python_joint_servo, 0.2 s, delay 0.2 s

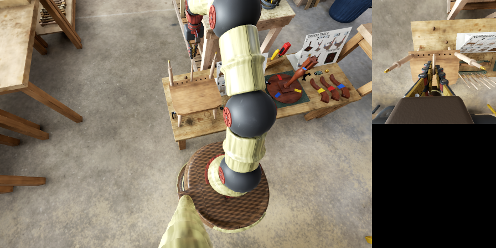R joints 2 32 23 70 0 55 -3, 726 -24 504, 0 0 -100, 1 -100 0, 7. Torso joints 330. Base. Camera 35 179 1235, 35 -8 -93, -23 -97 0
arm.servo_j([0.037, 0.556, 0.402, 1.217, 0.003, 0.959, -0.048])
arm.gripper.move(0.007)
torso.move(0.330)
base.move(0.000, 0.000, 0.000)

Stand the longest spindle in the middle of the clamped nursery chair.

arm.servo_j([0.036, 0.560, 0.405, 1.216, 0.003, 0.952, -0.047])
arm.gripper.move(0.008)
